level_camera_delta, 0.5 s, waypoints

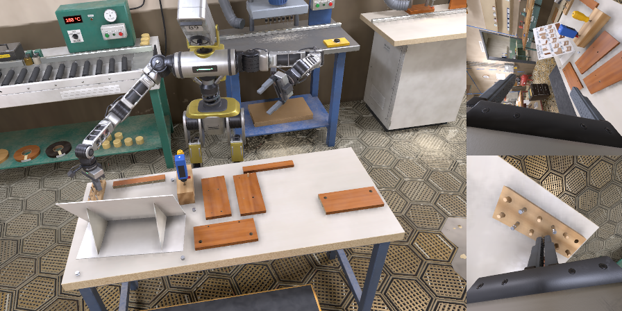R -700 1152 1289, 0 100 0, -79 0 61, 5. L 76 774 1327, -74 37 -57, 31 93 20, 110. Base. Camera 1194, -4 62 79, 100 7 0

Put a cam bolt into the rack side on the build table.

R500459499500500500496 L500500500 B500500500
